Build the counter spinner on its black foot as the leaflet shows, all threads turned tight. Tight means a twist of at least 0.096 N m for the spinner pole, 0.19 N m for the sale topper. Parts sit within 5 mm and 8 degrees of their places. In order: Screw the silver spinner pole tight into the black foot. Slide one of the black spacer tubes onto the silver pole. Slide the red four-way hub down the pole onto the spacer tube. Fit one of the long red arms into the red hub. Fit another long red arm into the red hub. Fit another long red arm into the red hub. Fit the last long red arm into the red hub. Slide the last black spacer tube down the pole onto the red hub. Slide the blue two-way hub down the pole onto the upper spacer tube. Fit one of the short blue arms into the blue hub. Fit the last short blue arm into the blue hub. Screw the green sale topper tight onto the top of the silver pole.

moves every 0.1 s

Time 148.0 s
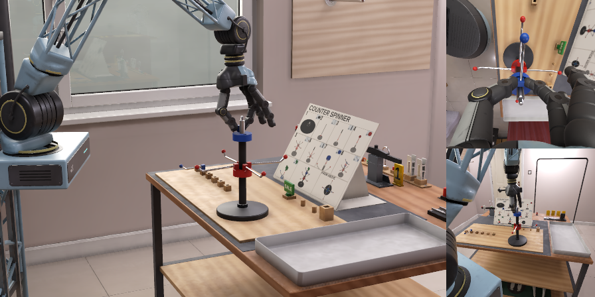C513 R511601761507600498591495541008t500484675i530595676m500515678r470595676e431477696

hold
hold
Rt500499500m500500499
Rt500497500m500502500
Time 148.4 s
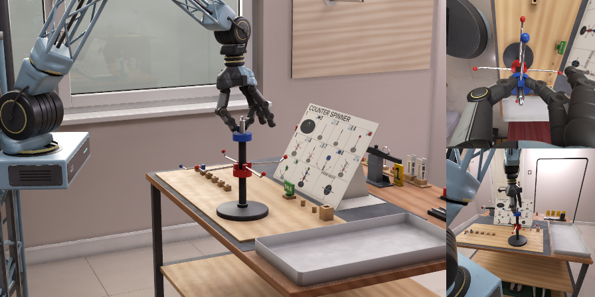C513 R511601761507600498591495541012t500482675i530595676m500518678r470595676e431477696

Rt500492500i500510495m500506500r500510495
Rt500492500i500519489m500506500r500517491
Rt500494500i500520488m500504500r500519489
R500499500t500498500i500518488r500516489
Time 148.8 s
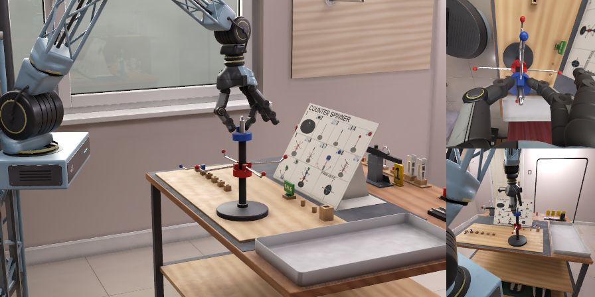C513 R512601761507600498591495541025t500475676i530611667m500523678r470610669e431477696

R499494500i500511492r500512491
R499488500i500508494r500510492
R497480504500498500500e492495499
R495476510500496500500r500503497e491495501
